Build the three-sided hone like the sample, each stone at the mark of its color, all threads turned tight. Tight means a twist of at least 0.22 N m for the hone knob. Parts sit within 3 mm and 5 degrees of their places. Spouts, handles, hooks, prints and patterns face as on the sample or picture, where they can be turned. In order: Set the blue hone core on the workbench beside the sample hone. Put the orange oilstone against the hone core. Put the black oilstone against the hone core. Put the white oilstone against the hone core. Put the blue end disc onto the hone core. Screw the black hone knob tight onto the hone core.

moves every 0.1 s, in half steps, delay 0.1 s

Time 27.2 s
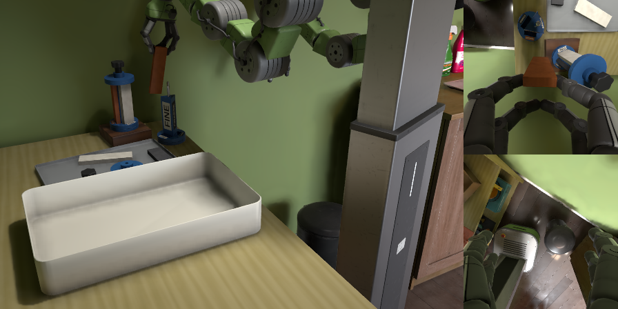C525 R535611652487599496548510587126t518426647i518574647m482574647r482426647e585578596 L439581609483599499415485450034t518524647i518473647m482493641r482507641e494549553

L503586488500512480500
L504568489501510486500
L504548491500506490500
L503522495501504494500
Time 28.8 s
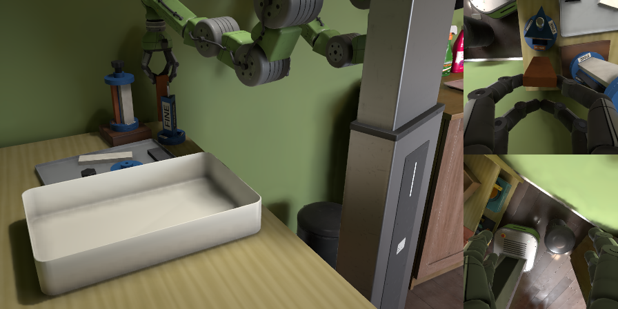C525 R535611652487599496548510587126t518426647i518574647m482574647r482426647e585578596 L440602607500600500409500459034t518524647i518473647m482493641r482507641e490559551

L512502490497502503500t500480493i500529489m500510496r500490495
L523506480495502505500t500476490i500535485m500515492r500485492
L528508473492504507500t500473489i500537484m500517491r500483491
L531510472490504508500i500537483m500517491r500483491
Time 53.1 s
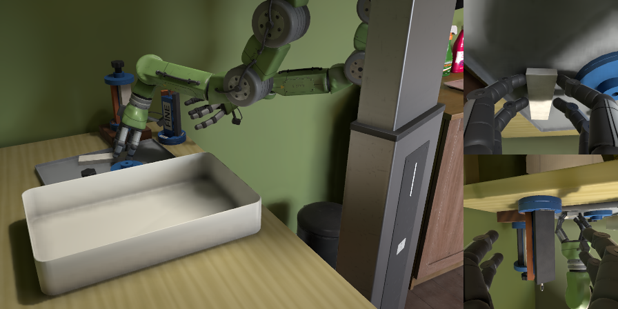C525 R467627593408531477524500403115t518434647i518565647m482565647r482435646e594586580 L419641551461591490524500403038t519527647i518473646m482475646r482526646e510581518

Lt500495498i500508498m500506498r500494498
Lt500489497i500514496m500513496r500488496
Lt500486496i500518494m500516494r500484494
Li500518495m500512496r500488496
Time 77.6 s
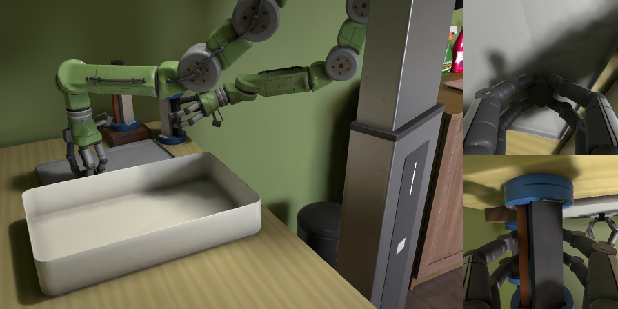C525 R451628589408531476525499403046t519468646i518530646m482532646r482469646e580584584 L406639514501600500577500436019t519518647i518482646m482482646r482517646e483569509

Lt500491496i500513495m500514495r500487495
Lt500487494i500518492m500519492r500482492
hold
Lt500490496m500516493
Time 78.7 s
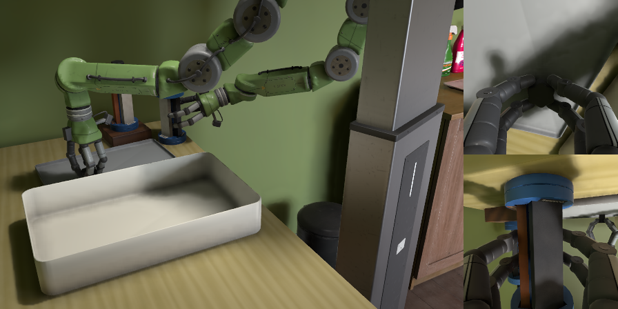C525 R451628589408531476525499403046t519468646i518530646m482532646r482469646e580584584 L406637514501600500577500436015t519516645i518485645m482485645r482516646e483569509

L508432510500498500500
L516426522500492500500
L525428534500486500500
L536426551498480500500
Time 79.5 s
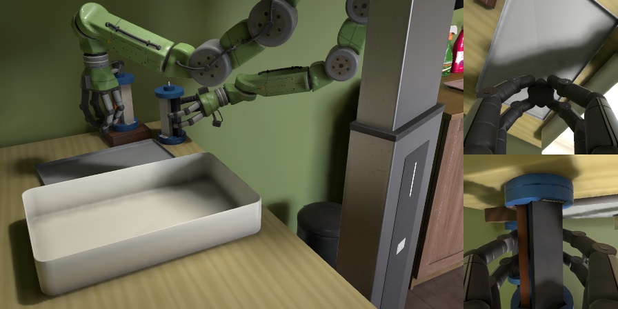C525 R452628589408531476525499403046t519468646i518530646m482532646r482469646e580584584 L417608531500600500589500454015t519516645i518485645m482485645r482516646e489567514

Re500502500 L556428584500470498500e523448527
Re496502499 L557434586500470498500e525442528
Re497500503 L559440588500470500500e525442528
Re496500501 L562450591500470500500e527448528
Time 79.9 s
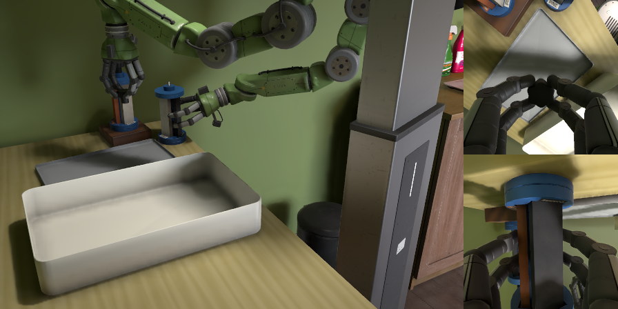C525 R452628589408531476525499403046t519468646i518530646m482532646r482469646e580584584 L427594548500600500596500474015t519516645i518485645m482485645r482516646e494558520

L564460594500470500500e524456530
Re498500502 L565476596500470498500e520472531
L565490596502472498500e515490534
L563500589502474500500e511506535
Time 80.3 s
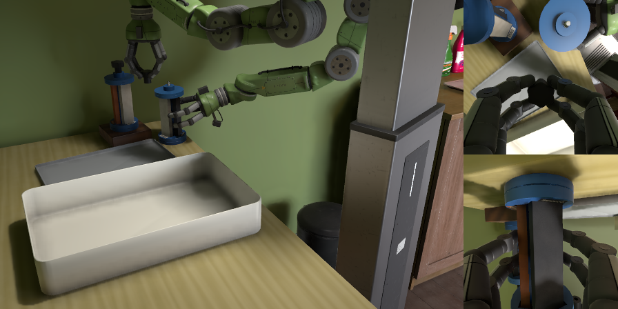C525 R451628589408531476525499403046t519468646i518530646m482532646r482469646e580583584 L440587568500600499600500495015t519516645i518485645m482485645r482516646e500549526

Re500502500 L554498579502478500500e507510534
L541500558502484500500
L526498538502488500500t499491497i501515494m501515494r501483493
L517500518
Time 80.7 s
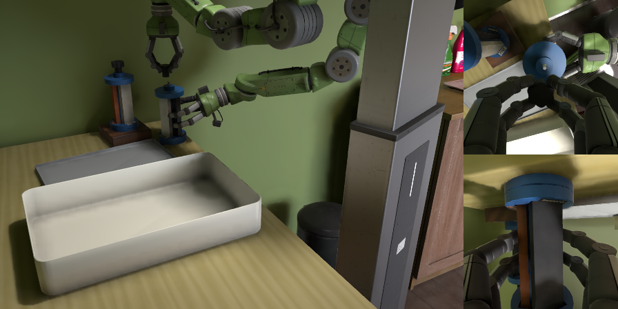C525 R452628589408531476525499403046t519468646i518530646m482532646r482469646e580585584 L450587584499600500600501510015t519516645i518485645m482485645r482516646e502550533

R502496498
hold
hold
hold
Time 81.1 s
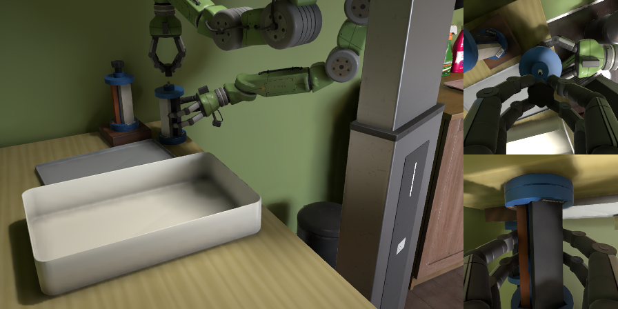C525 R452628589408531476525499403046t519468646i518530646m482532646r482469646e580585584 L451587585500600500599500511015t519516645i518485645m482485645r482516646e503551534

hold
L503498497
hold
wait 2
L502500500
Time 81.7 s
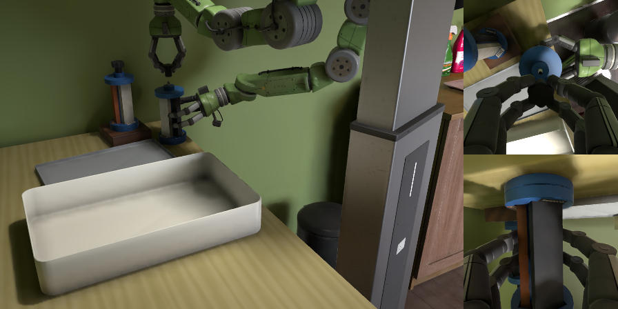C525 R452628589408531476525499403046t519468646i518530646m482532646r482469646e580585584 L451587585500600500599500511015t519516645i518485645m482485645r482516646e503551533

L501504504
L502506509
L502506509
L501506506
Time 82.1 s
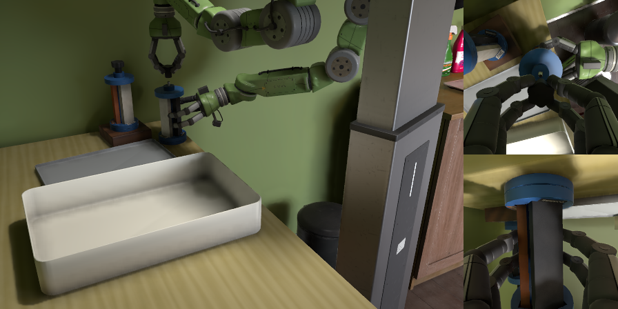C525 R452628589408531476525499403046t519468646i518530646m482532646r482469646e580585584 L450589586500600500599500511015t519516645i518485645m482485645r482516646e502552534

L501504506500500500500
L501504506
L501506506
Rt500519495i500469488 L501508504
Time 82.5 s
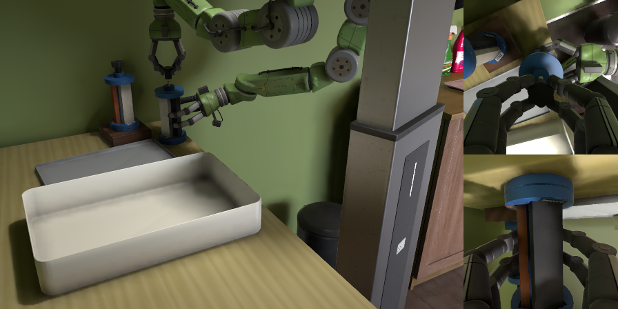C525 R452628589408531476525499403046t519468646i518530646m482532646r482469646e580585584 L450590588500600500599500511015t519516645i518485645m482485645r482516646e501553536

L503508503
L504510501
L502510498
L502510498i501515494m501515493r501483492
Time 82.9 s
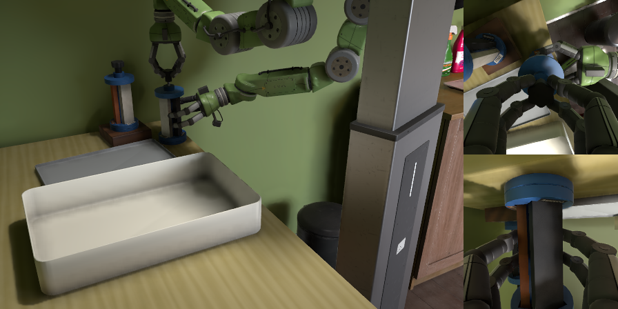C525 R452628589408531476525499403046t519468646i518530646m482532646r482469646e580585584 L450593589500600500599500511015t519516645i518485645m482485645r482516646e501554536

L502508498
hold
hold
hold
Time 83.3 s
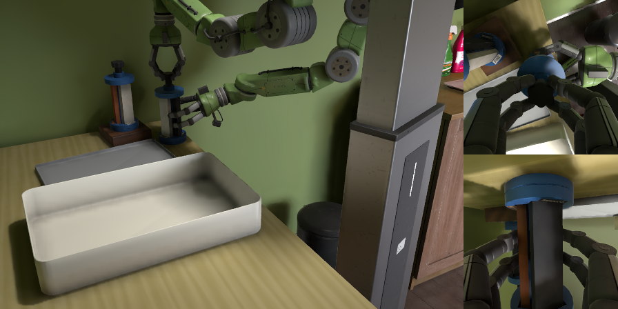C525 R452628589408531476525499403046t519468646i518530646m482532646r482469646e580585584 L450594589500600500599500511015t519516645i518485645m482485645r482515645e501556536

L502498498500530500500t499490496i501516493m501516493r501482492
L502498498500564500500
L504498499500594500500i501517493m501517493r501481492
L504498499500612500500
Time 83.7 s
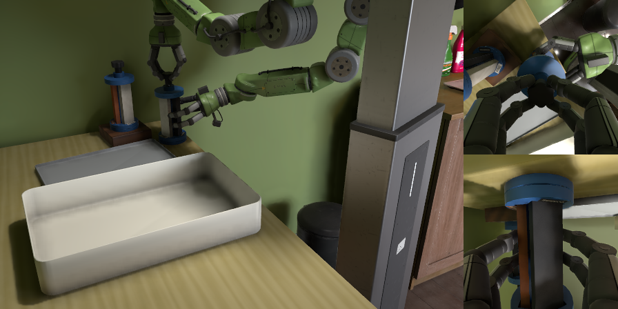C525 R451628589408531476524499403046t519468646i518530646m482532646r482469646e580585584 L450594589500600500598500481015t519516645i518485645m482485645r482515645e501555536

L504498501500620500500e502474498
L502498500500622500500
L502498498500622500500
L502498498500620500500
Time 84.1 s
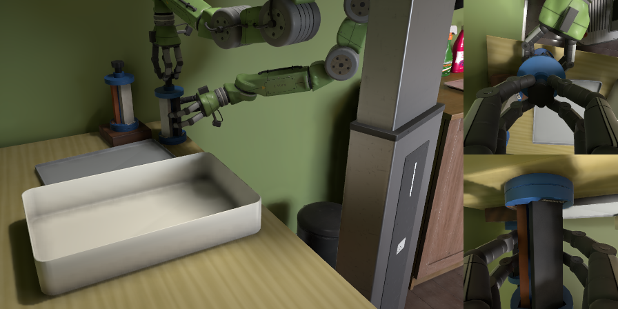C525 R452628589408531477524499403046t519468646i518530646m482532646r482469646e580583584 L450594589500600500548500413015t519516645i518485645m482485645r482516645e502550535

L502498498500620500500
Re498502502 L502498498500620500500e502472498
L504498499500622500500
L504498499500622502500
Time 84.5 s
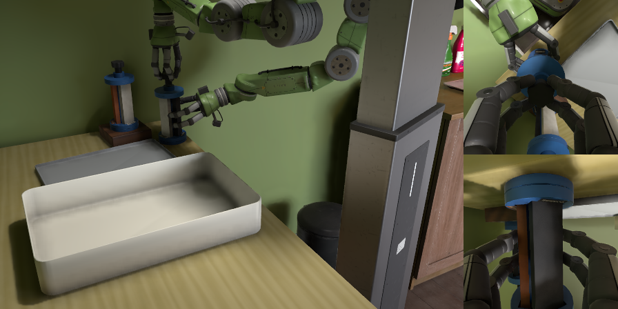C525 R452628589408531476524499403046t519468646i518530646m482532646r482469646e580584584 L450594589501600500464500407015t519516645i518485645m482485645r482516645e503546534

L502498498500622502500
L502498498500622500500
L502498498500622500500e498492502
L502498498500622500500e498502502
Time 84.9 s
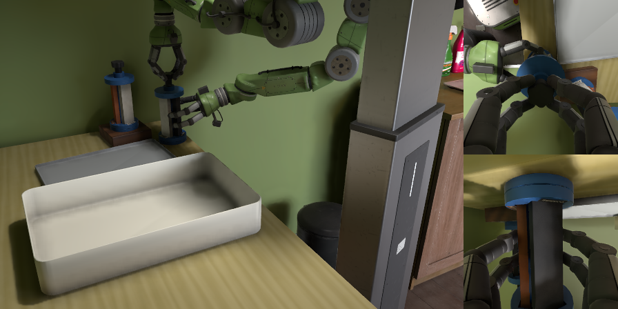C525 R452628589408531477524499403046t519468646i518530646m482532646r482469646e580584584 L450594589500600499405500470015t519516645i518485645m482485645r482516645e504542534

L502498498500622500500i501516493m501516493r501481491e497504503
L502498500500622500500i501516493m501516493r501481491
Ri501469488m501471492r501530490 L502498500500622500500i501516493m501516493r501481492e498498502
L504498499500622500500i501517493m501517493r501482492
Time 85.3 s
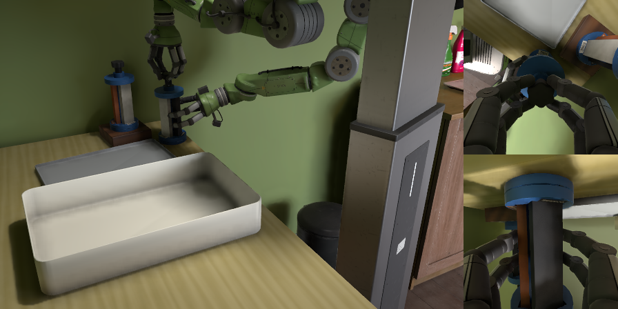C525 R451628589408531477524499403046t519468646i518530646m482532646r482469646e580584584 L450595589500600499416500555015t519516645i518485645m482485645r482515645e503541534

L504498499500620500500e498502502
L502498498500622500500i501517493m501517493r501481492e498506502
L502498498502622500500i501516493m501517493r501481492
Re498498502 L502498498500622498500i501516493m501517493r501481492e498502502
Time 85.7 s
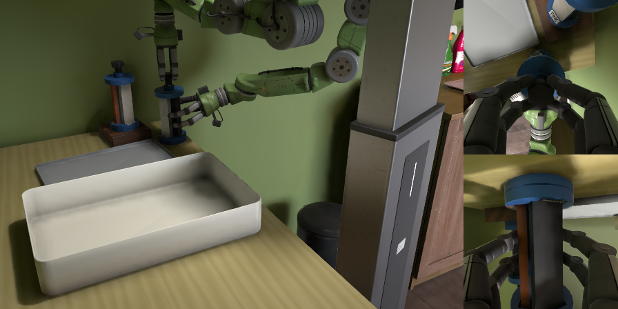C525 R452628589408531477524499403046t519468646i518530646m482532646r482469646e581585584 L450595589500600499489501599015t519516645i518485645m482485645r482515645e504542534

L502498498500622500500i501517493m501517493r501482492
L502498500500620500500t500492497i501513495m501513495r501486494e497498503
L504498499500604500500t500497499i500504498m500504498r500495498
L502498498500582500500t500501500i500499500m500499500r500501500
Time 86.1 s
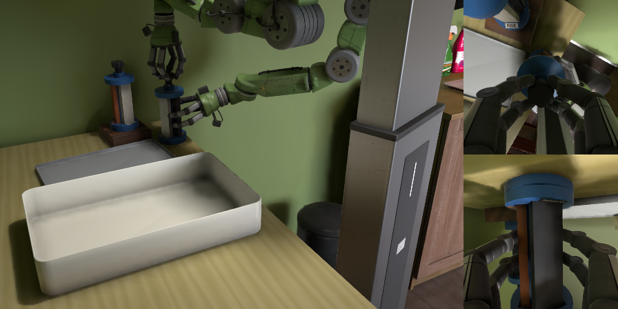C525 R452628589408531477524499403046t519468646i518530646m482532646r482469646e581585584 L450595589500600500569500573015t519516645i518485645m482485645r482516645e504541533

L502498498500546500500t500502500i500499500m500499500r500501500
L502498498500512500500t500502500i500499500m500499500r500502500
L502498500500476500500t500503500i500498500m500498500r500502500
L502498500500448500500t499506500i500494500m500493500r500506500
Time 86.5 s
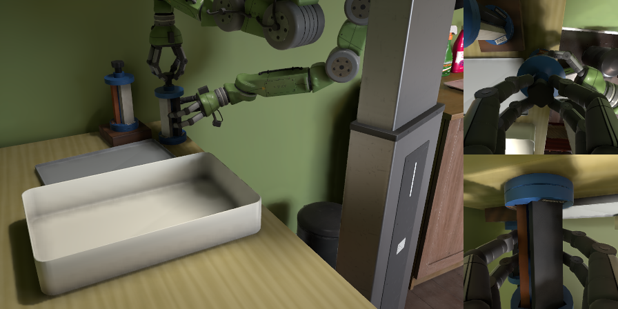C525 R452628589408531477524499403046t519468646i518530646m482532646r482469646e581585584 L450595588500600500585500553019t519518646i518482645m482483646r482518646e504540533

L504498499500416500500t499507501i500492501m500491501r500507501
L504500499500392500500i500494501m500491501r500507501
L502500498500380500500m500496501r500504501
L502498498500378502500m500499500r500501500
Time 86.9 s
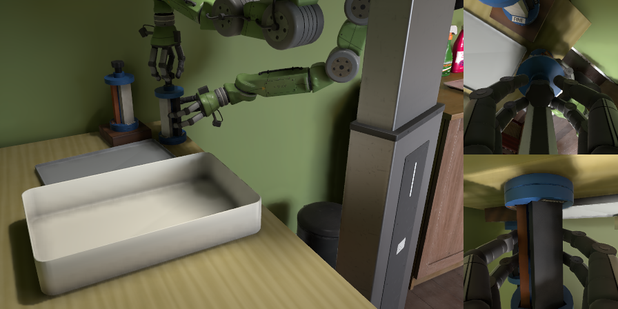C525 R452628589408531476525499403046t519468646i518530646m482532646r482469646e581585584 L450595589500600500536500593033t518525646i518475646m482474646r482525646e503543534

L502498498500378502500m500501500
L504498499500378500500
L502498498500378500500
L502498498500378500500
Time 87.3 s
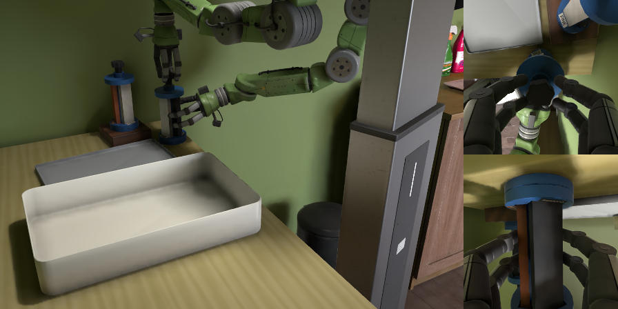C525 R452628589408531476525499403046t519468646i518530646m482532646r482469646e581585584 L450595589500600500450500586034t518525647i518475646m482474647r482525646e503548534

L502498498500378502500
Ri501468487m501471492r501530490 L502498498500378502500
L504498501500378500500
L504498499500378500500e494508507
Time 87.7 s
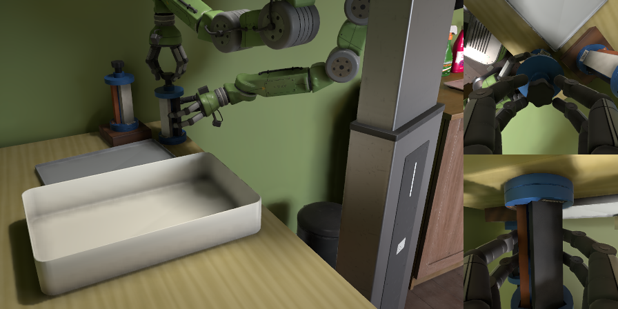C525 R452628589408531476525499403046t519468646i518530646m482532646r482469646e581585584 L450595589500600500401500515034t518525647i518475646m482474647r482525646e502553535

L502498498500378500500
L502498498500378500500e495502503
L502498498500378500500e497498503
L502498498500378500500e498496502
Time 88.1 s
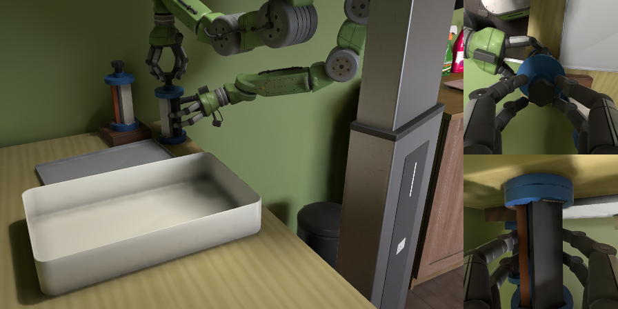C525 R452628589408531476525499403046t519468646i518530646m482532646r482469646e580584584 L450594589500600500426500433034t518525647i518475646m482474647r482525646e502555536

L504500499500378500500e498498502
L504498499500378500500
L502498498500378500500e497504503
L502498498500378502500e498498502
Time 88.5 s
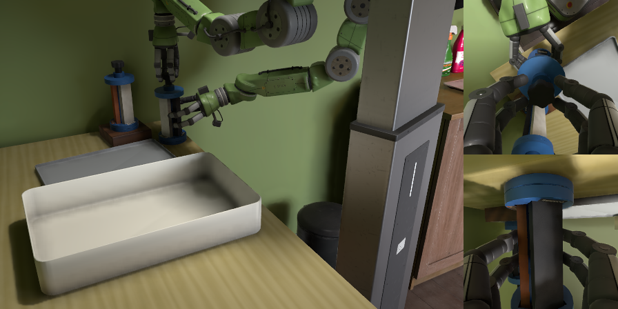C525 R452628589408531476525499403046t519468646i518530646m482532646r482469646e580584584 L450595589500600500506500400034t518525647i518475646m482474647r482525646e501555536

L502498498500378502500e500496500
L502498498500378500500e498500502
L502498498500378500500
L502498498500380502500t500497500i500502500m500503500r500498500e495512503
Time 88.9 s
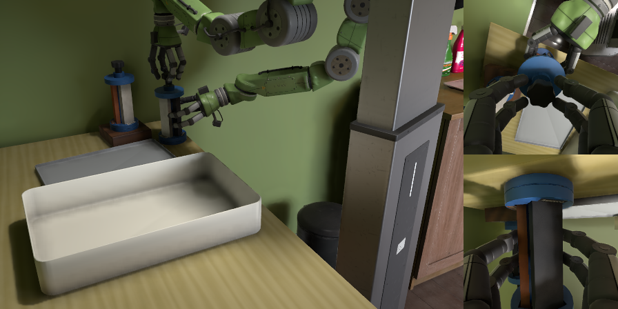C525 R452628589408531476525499403046t519468646i518530646m482532646r482469646e580584584 L450595589500600500581499442034t518525647i518475646m482474647r482525646e501555536

L504498501500390502500t500495500i500504500m500505500r500496500
L504498499500408500500r500496500
L502498498500444500500t500495500i500504500m500505500r500496500
Ri501468487m501471492r501530490 Lt500495500i500504500m500505500r500496500
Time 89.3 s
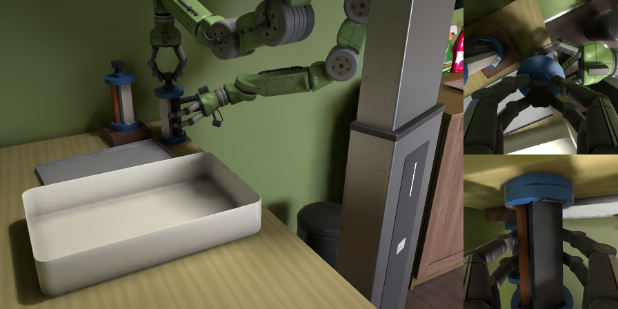C525 R452628589408531476525499403046t519468646i518530646m482532646r482469646e580584584 L450595589500600499599500511026t518521647i518478646m482479647r482522646e501557536

Ri501468487m501471492r501530490 Lt500495500i500504500m500505500r500496500
Ri501468487m501471492r501530490 Lt500495500i500504500m500505500r500496500
Ri501468487m501471492r501530490 L504498499500506500500t501500500i500504500m500500499r500495500
Ri501468487m501471492r501530490 L502498498500532500500i500504500m500500499r500501500
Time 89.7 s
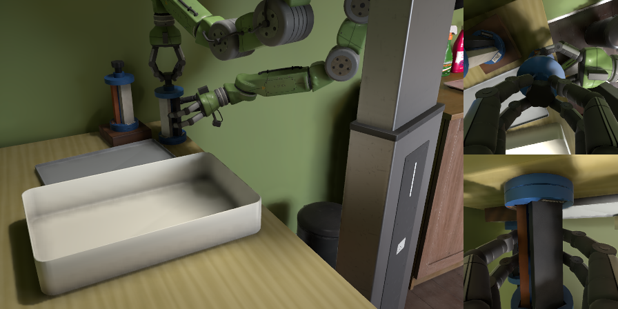C525 R452628589408531476525499403046t519468646i518530646m482532646r482469646e580584584 L450595589500600499599500514018t518516647i518482646m482482647r482519647e501558537

Ri501468487m501471492r501530490 L502498498502562500500t500496499i500503499m500505498r500497499
Ri501468487m501471492r501530490 L502498498502590500500t500490497i500510496m500513496r500489496
Ri501468487m501471492r501530490 L502498498500610500500t499485494i500518492m500520493r500479492
Ri501468487m501471492r501530490e498502502 L504498499500618500500i500519492m500520493r500479492e503472497
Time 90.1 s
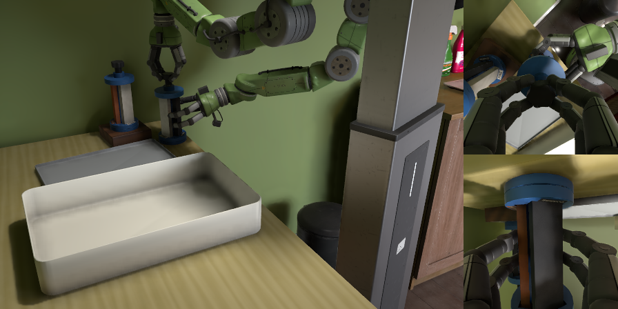C525 R452628589408531477524499403046t519468646i518530646m482532646r482469646e580584584 L450595589500600500594500465014t519515647i518484646m482483646r482518646e501556536

Ri501468487m501471492r501530490 L504496499500620500500t499486493i500520491m500521491r500478490
Ri501468487m501471492r501530490 L504496499500620500500t499486494
Ri501468487m501471492r501530490 L502496498500622500500
Ri501468487m501471492r501530490 L502496500500622500500
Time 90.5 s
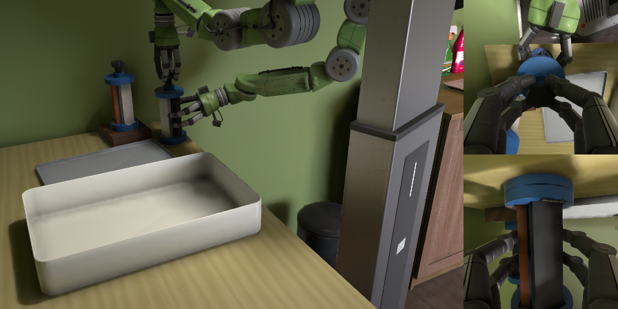C525 R452628589408531477524499403046t519468646i518530646m482532646r482469646e580584584 L450595589500600499533499405012t519513646i518485646m482484646r482517646e502552535

Ri501468487m501471492r501530490 L502496500500620500500
Ri501468487m501472492r501531490 L502496498500620500500
Ri501468487m501472492r501531490e498500502 L502498498500620498500e500472498
Ri501468487m501472492r501531490 L502496498500620500500
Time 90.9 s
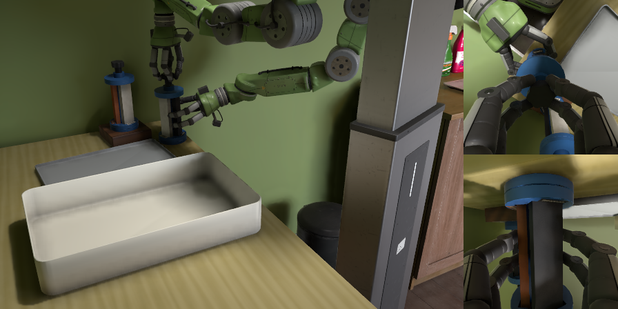C525 R452628589408531477524499403046t519468646i518530646m482532646r482469646e580584584 L450595589500600500448500415012t519513646i518485646m482484646r482517646e503548534

Ri501468487m501472492r501531490 L502496498500622500500
Ri501468487m501472492r501531490 L504496499500622500500
Ri501468487m501472492r501531490 L502496500500620500500
Ri501468487m502472492r501531490 L502496500500620500500
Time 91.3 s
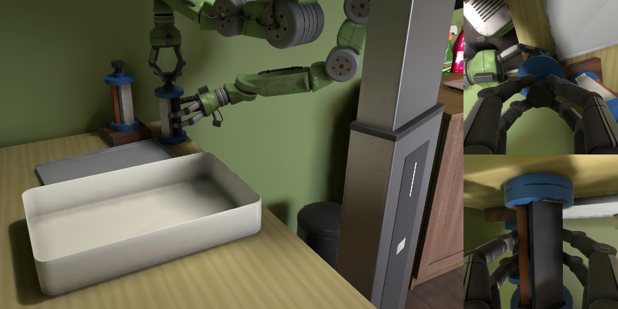C525 R452628589408531477524499403046t519468646i518530646m482532646r482468646e580584584 L450595588500600500401500486012t519513646i518485646m482484646r482517646e503543534

Ri501468487m502472492r501531490 L504496499500620500500e498498502
Ri501468487m502472492r501531490 L504496499500620500500e498506502
Ri501468487m502472492r501531490 L502496498500620500500
Ri501468487m502472492r502531490e498496502 L502496498500622500500e498502502
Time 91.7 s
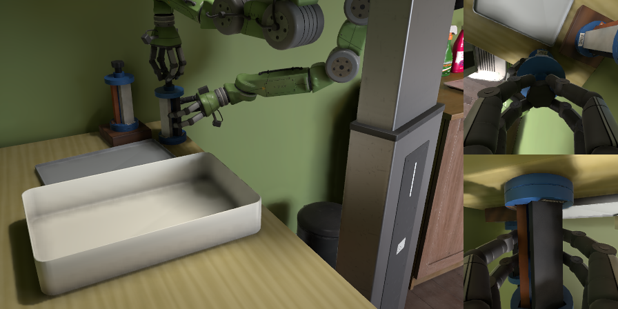C525 R452628589408531476524499403046t519468646i518530646m482532646r482468646e581585584 L450595589501600500426501567012t519513646i518485646m482484646r482516646e503542534

Ri501468487m502472492r502531490 L504496499502622500500i501519491m501520492r501479490
Ri501468487m502472492r502531490 L504496499502622500500e500500502
Ri502468487m502472492r502531490 L502496498500620500500e497498503
Ri502468487m502472492r502531490 L502496498500620502500e497500503
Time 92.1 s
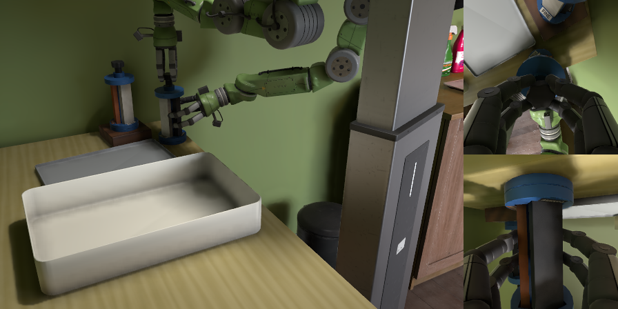C525 R452628589408530477524499403046t519468646i518530646m482532646r482469646e581585584 L450595588501600500504500600012t519513646i518485646m482484646r482516646e504541533

Ri502468487m502472492r502531490 L504496501500618500500t499490496i501515494m501515495r501484494e500502502
Ri502468487m502472492r502531490 L504496499500604500500t500497498i500505498m500505498r500494498
Ri502468487m502472492r502531490 L502496498502582500500t500501500i500499500m500499500r500501500
Ri502468487m502472492r502531490 L504498499502548500500t500501500i500499500r500501500
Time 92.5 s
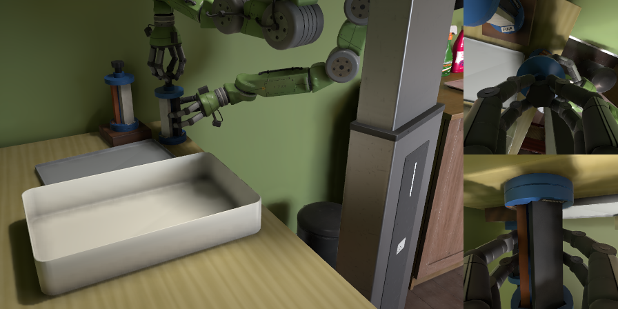C525 R452628589408531477524499403046t519468646i518530646m482532646r482469646e581585584 L450595589500600499574500567014t519514646i518484646m482483646r482517646e503541534

Ri502468487m502472492r502531490 L504498499500512500500t500502500i500499500m500499500r500502500
Ri502468487m502472492r502531490 L504498499500476500500t500502500i500498500m500498500r500502500
Ri502468487m502472492r502531490 L502498498500446500500t500507500i500495500m500494500r500506500
Ri502468487m502472492r502531490 L502498498500416500500t499510500i500491500m500491500r500508500
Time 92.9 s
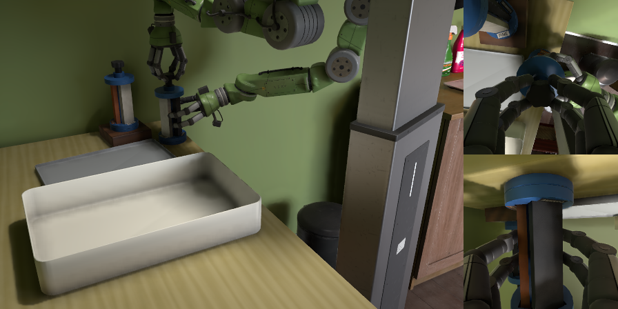C525 R452628589408531477524499403046t519468646i518530646m482532646r482469646e581585584 L450595589500600500575500566019t519517646i518482646m482481647r482520646e504541534

Ri502468487m502472492r502531490 L502498498500392502500t499508500i500493500m500493500r500506500
Ri502468487m502472492r502531490 L502498498500380502500i500496500m500497500r500502500
Ri502468487m502472492r502531490 L502498498500378500500
Ri502468487m502472492r502531490 L502498498500378500500
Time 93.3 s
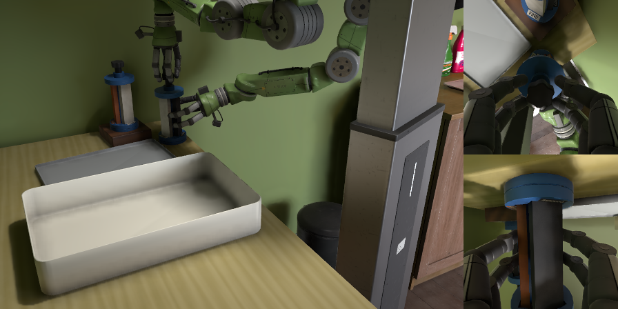C525 R452628589408531477524499403046t519468646i518530646m482532646r482469646e581585584 L450595589500600500506500600035t518526646i518474646m482474647r482526647e503545534

Ri502468487m502472492r502531490 L504500499500378500500
Rt499519496i502468487m502472492r502531490 L504498499500378502500
Ri502468487m502472492r502531490 L502498498500378500500
Ri502468487m502472492r502531490 L502498498500378500500
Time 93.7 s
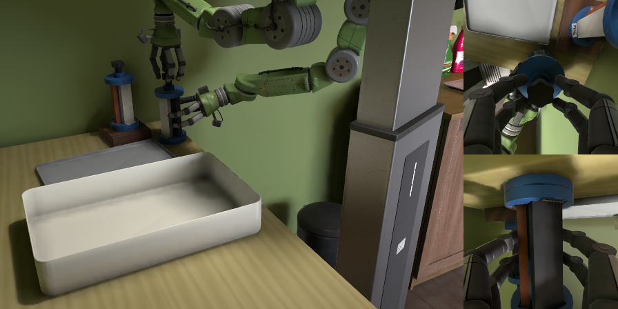C525 R452628589408531477524499403046t518467646i518530646m482532646r482469646e581585584 L450595589500600500426500568035t518526646i518474646m482474647r482525646e503550534

Rt500519495i502468486m502472492r502531489 L502498498500378500500
Ri502468486m502472492r502531489 L504498501500378500500
Ri502468486m502472492r502531489 L502498498500378500500e495508505
Ri502468487m502472492r502531490 L502498498498378500500
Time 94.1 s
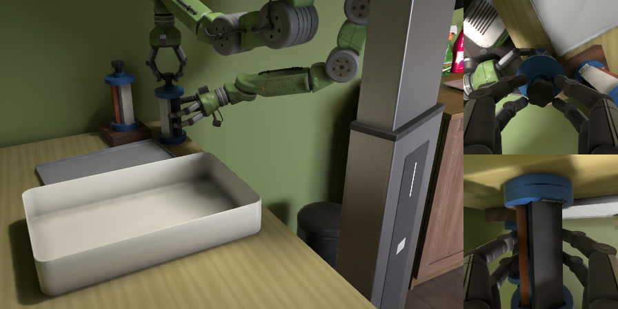C525 R452628589408531477524499403046t518467646i518529646m482532646r482468646e581585584 L450595589500600500401500485035t518526646i518474646m482474647r482525646e502554535

Ri502468487m502472492r502531490 L502498498500378500500e497498503
Ri502468487m502472492r502531490 L504498499500378502500e500496502
Ri502468486m502472492r502531489 L502498498500380502500
Ri502468486m502472492r502531489 L504500499500378500500e497504503
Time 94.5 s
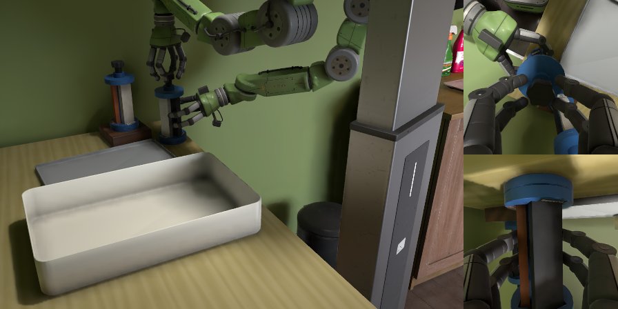C525 R452628589408531477524499403046t518467646i518529646m482532646r482468646e580584584 L450595589500600499449499414035t518526646i518474646m482474647r482525646e502554535

Ri502468486m502472492r502531489 L502498498500378500500e498498502
Ri502468486m502472492r502531489 L502498498500378500500e498496500
Ri502468487m502472492r502531490 L502498498500378500500e498500502
Ri502468487m502472492r502531490 L502498498500378502500e498502502
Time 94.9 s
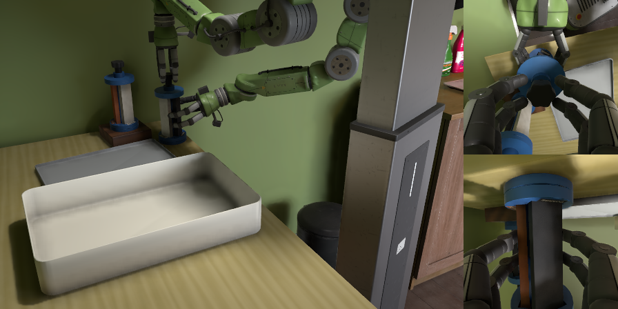C525 R452628589408531477524499403046t518467646i518529646m482532646r482468646e580583584 L450595589500600500535499406035t518526646i518474646m482474647r482525646e501555536

Ri502468486m502472492r502531489 L502496498500378502500e500502502
Ri502468486m502472492r502531489 L502496498500378502500
Ri502468486m502472492r502531489 L502498498500380500500t500498500i500502500m500503500r500497500
Ri502468486m502472492r502531489 L502498498502390500500t500495500i500505500m500505500r500495500
